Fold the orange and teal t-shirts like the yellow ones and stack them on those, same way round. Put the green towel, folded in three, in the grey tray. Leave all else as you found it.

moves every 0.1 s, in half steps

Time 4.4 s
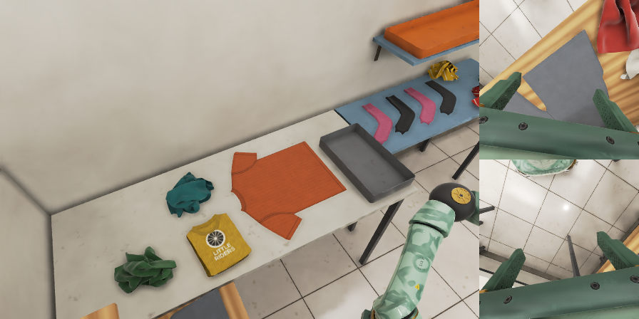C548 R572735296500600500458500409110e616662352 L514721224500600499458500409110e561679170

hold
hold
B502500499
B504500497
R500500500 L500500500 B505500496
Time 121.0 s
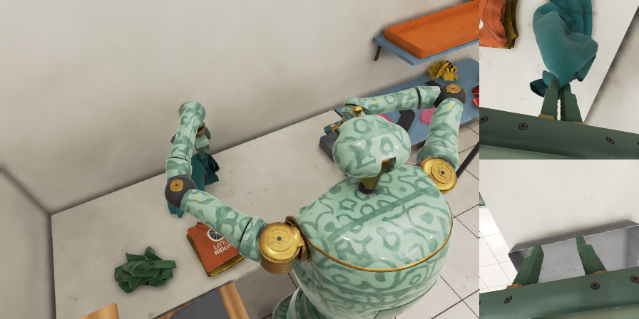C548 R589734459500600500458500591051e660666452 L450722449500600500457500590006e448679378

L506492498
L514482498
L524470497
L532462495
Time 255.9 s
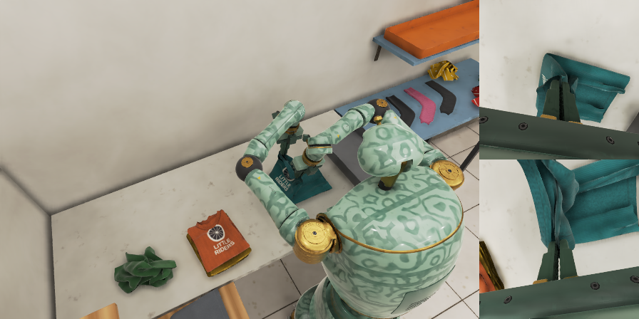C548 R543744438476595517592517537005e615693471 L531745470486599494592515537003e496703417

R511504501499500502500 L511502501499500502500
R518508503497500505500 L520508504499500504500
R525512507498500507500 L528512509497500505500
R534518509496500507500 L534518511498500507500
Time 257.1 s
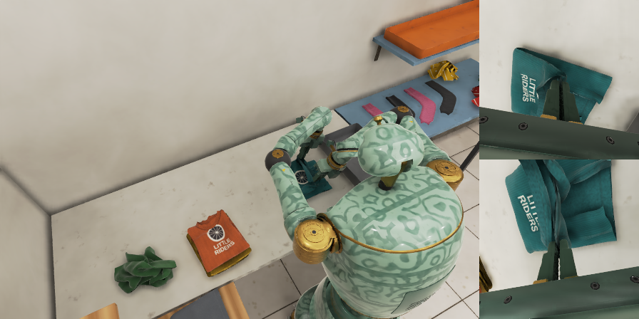C548 R563760445459591509587536534005e644711480 L553761477471595487588532535002e521709428

R534540509497500509500 L536540510498500507500
R534540509497500509500 L534540511498500507500
R532536509496500507500 L532536509498500507500
R525532507498500507500 L527532507498500507500
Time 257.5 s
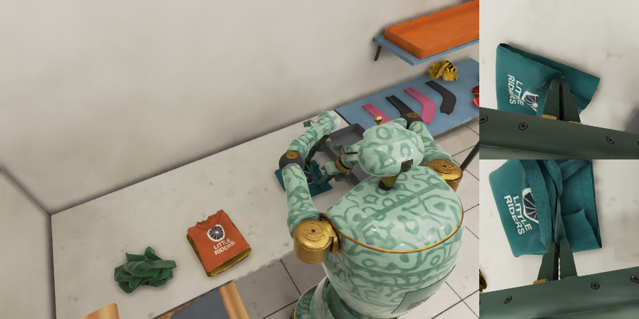C548 R570769447453588507584542533005e657720479 L560769479467593484586537534002e534714429

R520526504498500507500 L521526506
R514518504 L512518505501502502500
R509512502 L507510502501502502500
L504504501
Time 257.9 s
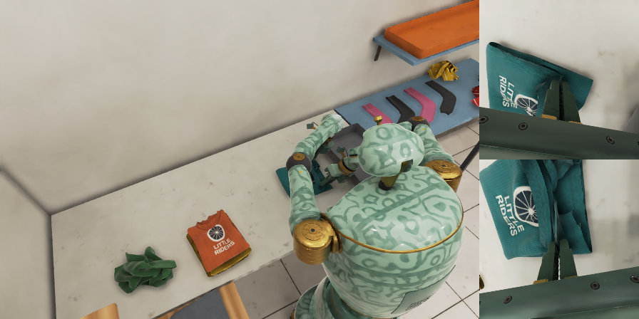C548 R573772447451587506583545533005e664723478 L562773480465592484586539534002e540717429

hold
hold
R500500500
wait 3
R500500500
hold
hold
R504500501500500500510 L504498501499500498510
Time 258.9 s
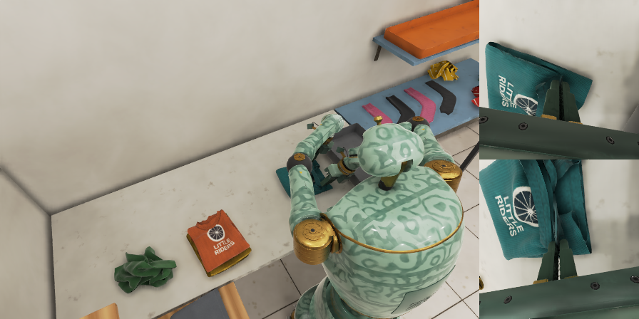C548 R573773448451587506583545533005e664724478 L562773480465592484586539534002e541717429

R509498503501500498524 L507498504501500498525
R514494506503498495500 L514494506503500495500
R519490507504498493510 L519492507503500491511
R519488507505500490500 L519488507503500491500
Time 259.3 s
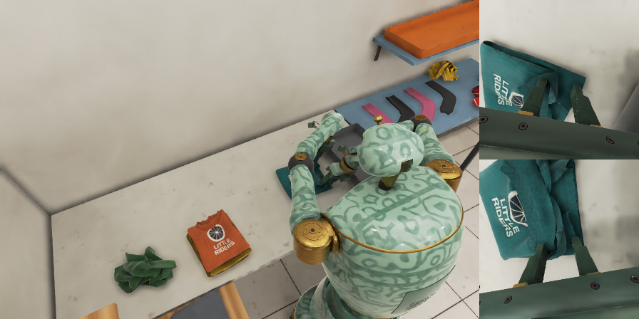C548 R575772449454588507584541534039e666721478 L565772481469594485587535534039e542717429

R518486505505500488504 L519486507505500490503
R514484506505500488500 L516482506505500488500
R514482504505500488503 L514482504505500488504
R512480505505500488500 L512480505505500488500
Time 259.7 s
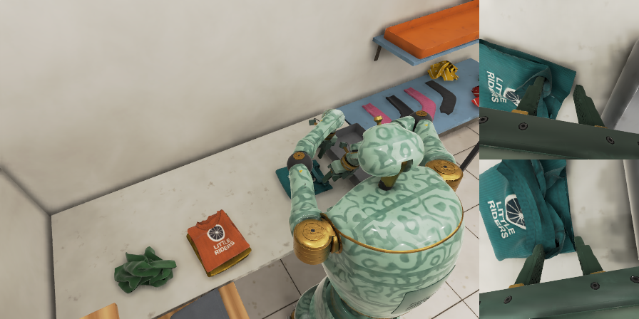C548 R579769451462592511588533535046e664716479 L568769483476596488590526535046e541715429

R509478503505500490503 L509478503505500488503
R507478502505500490500 L507478502505500490500
R504478501503500491500 L504478501505500490500
R502482501504500493500 L502482501
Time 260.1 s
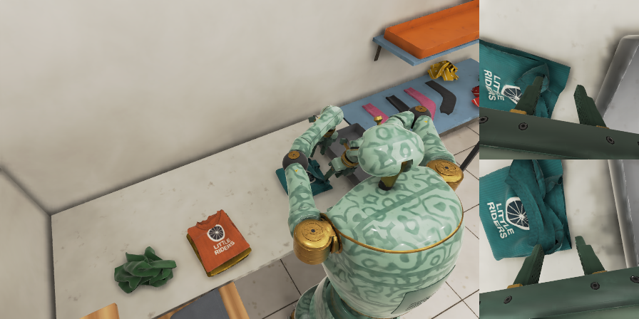C548 R581764451468594514590525536049e661711480 L570764484484598492591518536049e536714430

R500490500 L502488499501500496500
hold
R499498498
hold
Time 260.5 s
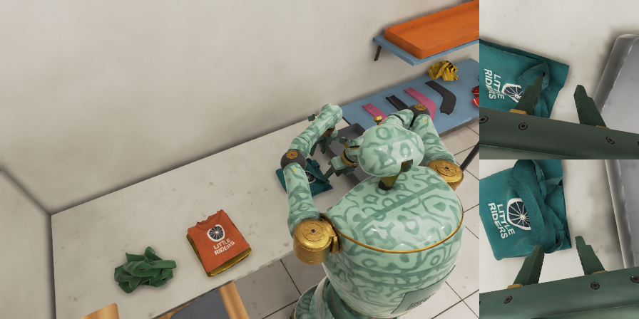C548 R581763451470594515590523537049e660709480 L570763484486599493592516536049e535713430

hold
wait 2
R499498498501500498503 L499498498499500498503
R498498499503500497505e486486502 L496498495499500496505
R491498498505502494500 L491498492498498494500
